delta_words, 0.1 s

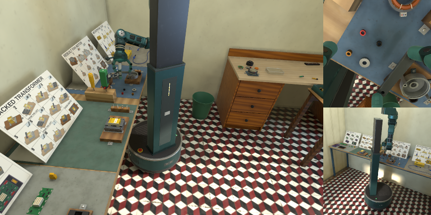R -249 618 1186, 0 100 1, -4 -1 100, 105, tips 0 -70 153, 49 28 153, -49 28 153. Base. Camera 1573, 3 61 79, 100 -4 0

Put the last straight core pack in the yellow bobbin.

R right 17 down 8 near 35 tipnear 1 cw 1 close 15t500500500i483490498m517490498 B500500500
